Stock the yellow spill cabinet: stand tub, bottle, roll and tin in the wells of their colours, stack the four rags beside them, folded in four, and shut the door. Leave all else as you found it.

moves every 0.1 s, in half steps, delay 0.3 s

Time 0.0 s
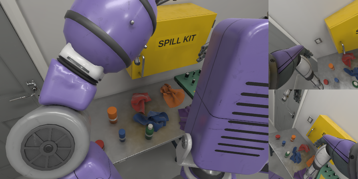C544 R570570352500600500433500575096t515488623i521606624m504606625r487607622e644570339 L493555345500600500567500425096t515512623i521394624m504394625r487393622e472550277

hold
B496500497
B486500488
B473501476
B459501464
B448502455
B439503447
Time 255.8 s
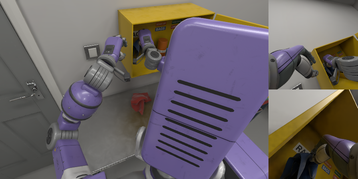C544 R510590446491543590483410541000t513536625i522550626m504549627r489542619e588607366 L490576387525556579499581442026t515474625i521434625m504433625r487434622e434628316

R509526477
R511528473
R511528473
R512530475
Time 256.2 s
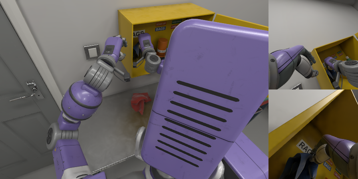C544 R510596444491543590483410541000t513536625i522550626m504549627r489542619e591609366 L490576387525556579499581442026t515474625i521434625m504433625r487434622e434628316

R511530473
R512530475497500499500
R510532476
R510532476497500499500e514506493
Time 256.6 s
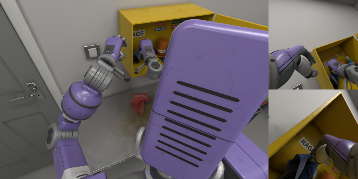C544 R513601439491543590483410541000t513536625i522550626m504549627r489542619e595612364 L490576387526556579499581442026t515474625i521434625m504433625r487434622e434628316

R510532476496500498500e514504493
R509532477e513506494
R510534479496500498500
R508532480496500498500
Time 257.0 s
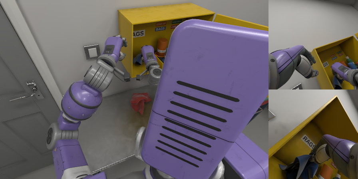C544 R515607435491544589483411542000t513536625i522550626m504549627r489542619e597614363 L490576387526556579499581442026t515474625i521434625m504433625r487434622e434628316

R508530483
R506534484496500498500
R506532484496500498500
R506532484494500499500
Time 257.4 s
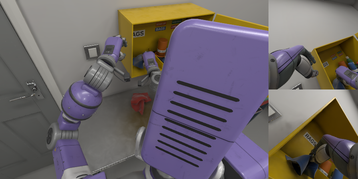C544 R517614429491547588481412545000t513536625i522550626m504549627r489542619e601616361 L490576387525556579499581442026t515474625i521434625m504433625r487434622e434628316

R507530486494500499500
R504520492
hold
R500502500
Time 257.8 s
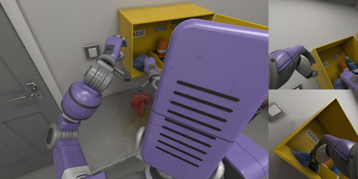C544 R518621426492549587481414547000t513536625i522550626m504549627r489542619e602619360 L490576387525556579499581442026t515474625i521434625m504433625r487434622e434628316

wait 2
R500500500
Rt507542478
R500498500t505531485i498485492m500493494r499506501
R500496500t503508496i499505500m500509499r499515502
R500494500t502491499i500516499m500516499r499525503
Rt502487500i500515499r500519502
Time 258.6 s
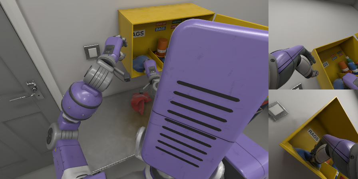C544 R518623425492550586480414548000t513536625i521550626m504549627r489542619e602619360 L490576387525556579499581442026t515474625i521434625m504433625r487434622e434628316

Rt501485501i500515499m501513500r500512500
Rt500493501i500506501m500506500
Rm500502500
Ri500499500
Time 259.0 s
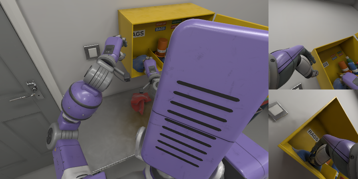C544 R518622425492550586480414548016t515532624i521562625m504563625r488564622e603619360 L490576387525556579499581442026t515474625i521434625m504433625r487434622e434628316

R499500498t500501500
R503500491i500499500e502492499
R508498483499500498500
R512498478496502498500
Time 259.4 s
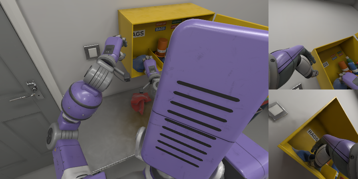C544 R518622425492550586480415548028t515526625i521568625m504568625r488568621e603619360 L490576387525556579499581442026t515474625i521434625m504433625r487434622e434628316

R510498476493500497500
R511494473492500496500
R511492473489500495500
R512488471487500495500
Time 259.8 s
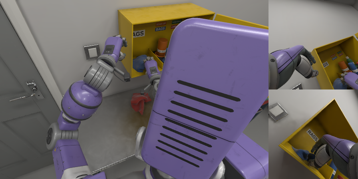C544 R520622422493552585480416550027t515526625i521568626m504568625r488568621e604617360 L490576387525556579499581442026t515474625i521434625m504433625r487434622e434628316

R513484469483500492500
R517478467479500490500
R518472469476502490500
R519466471473500489500
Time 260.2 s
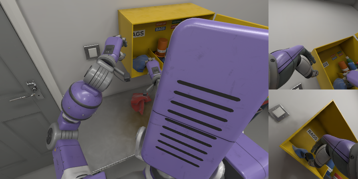C544 R522620416495558581477420556027t515526625i521568626m504568625r488568621e606615358 L490576387526556579499581442026t515474625i521434625m504433625r487434622e434628316

R520462472472500490500e507458496
R523456473471500488500e504450495
R521458474472500487500
R514472481482500491500
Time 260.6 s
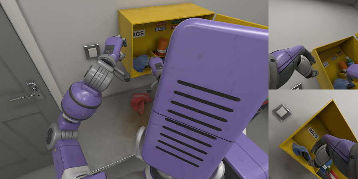C544 R527614408500574568471435570027t515526625i521568626m504568625r488568621e609607357 L490576387526556579499581442026t515474625i521434625m504433625r487434622e434628316

hold
hold
hold
R495512513503494512500t500496500i500504500m500504500r500504500
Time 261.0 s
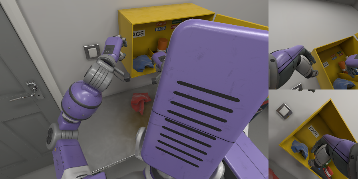C544 R530608404505582558467447578027t515526625i521568626m504568625r488568621e609601357 L490576387525556579499581442026t515474625i521434625m504433625r487434622e434628316

R490522524508486523500
R488532529512482528500t500496500
R488530529515482529500
R486530529513484527500
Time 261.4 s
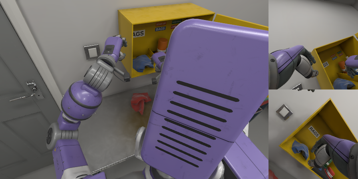C544 R529610406499581559468444577030t515525625i521569626m504570625r488570621e610602356 L490576387526556579499581442026t515474625i521434625m504433625r487434622e434628316

R487530531512484525500
R486528529510488522500
R487526528510490518500
R487522528508494512500
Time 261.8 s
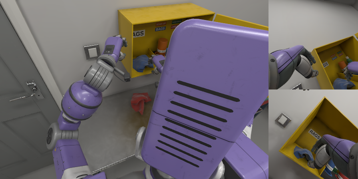C544 R525616413475572565472430566035t515522625i521572626m504572625r488572621e618611351 L490576387525556579499581442026t515474625i521434625m504433625r487434622e434628316

R487518528506496506500
R487514528505498504500
R489512527
R491508526
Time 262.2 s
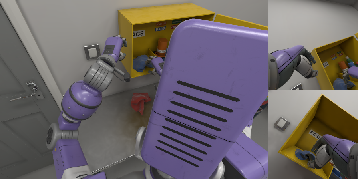C544 R522620419466566567475425561035t515522625i521572626m504572625r488572621e617615351 L490576387525556579499581442026t515474625i521434625m504433625r487434622e434628316

R490506524
R491506526e483500511
R491506526e483500511
R492504517e488500508
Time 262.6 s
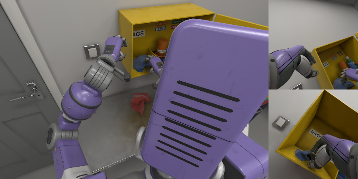C544 R520622424465564568475424560034t515523624i521572626m504572625r488572621e615617353 L490576387525556579499581442026t515474625i521434625m504433625r487434622e434628316

Rt499496500e495502503
hold
R500502500t499494501
Rt499499501i500496500m500497500r500498500
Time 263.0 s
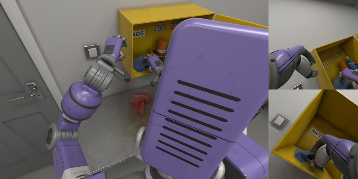C544 R518622427465564568475424560032t515525624i521572626m504572625r488572621e613617354 L490576387525556579499581442026t515474625i521434625m504433625r487434622e434628316

Rt500502501i500494500m500495500r500496500
Rt500503501i500494500m500495500r500496500
Rt500504500i500494500m500495500r500496500
Rt500504500i500494500m500495500r500496500
Rt500505500i500494500m500495500r500496500
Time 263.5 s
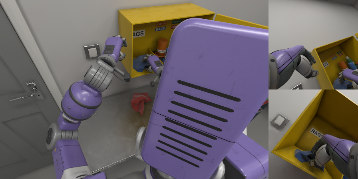C544 R518623427465564568475424560025t515527624i521566626m504568625r488569621e613617354 L490576387525556579499581442026t515474625i521434625m504433625r487434622e434628316

Ri500494500m500495500r500496500
Rt500504500i500494500m500495500r500496500
Rt500505500i500493500m500495500r500496500
Rt499505500i500493500m500495500r500496500
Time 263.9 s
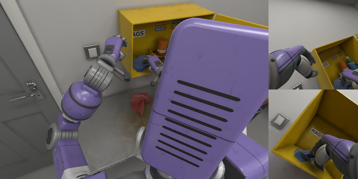C544 R518623427465564568475424560015t515531625i521560626m504562625r488565621e613617354 L490576387525556579499581442026t515474625i521434625m504433625r487434622e434628316

Rt499505500i500493499m500495500r500496500
Rt500506500i500492498m500495500r500496500
Rt500507499m500494499r500496500
Rt500506499m500494499r500496500
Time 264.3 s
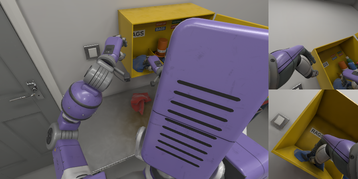C544 R518623427465564568475424560004t515536625i521553626m504556626r488559621e613617354 L490576387525556579499581442026t515474625i521434625m504433625r487434622e434628316

Rt500504499i500497499m500493499r500496500
Rt500506498i499496499m500497499r500495500
Rt502522492i498488495m501494496r500493500
Rt504537484i497480491m501490494
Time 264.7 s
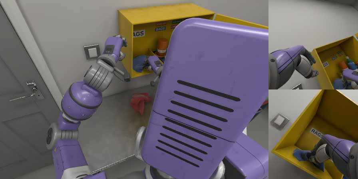C544 R518623427465564568475424560002t515536626i522552626m504553627r488554621e613617354 L490576387525556579499581442026t515474625i521434625m504433625r487434622e434628316

Rt506545475i497473486m501486492
hold
hold
hold
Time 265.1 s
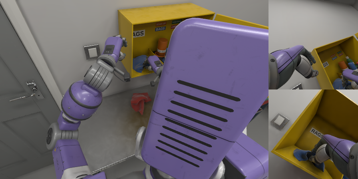C544 R518623427465564568475424560001t515537626i522552626m503554627r487549622e613617354 L490576387525556579499581442026t515474625i521434625m504433625r487434622e434628316

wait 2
R501486497497500499500
R502472496493500497500
R503460493489500495500
R503460491487500495500
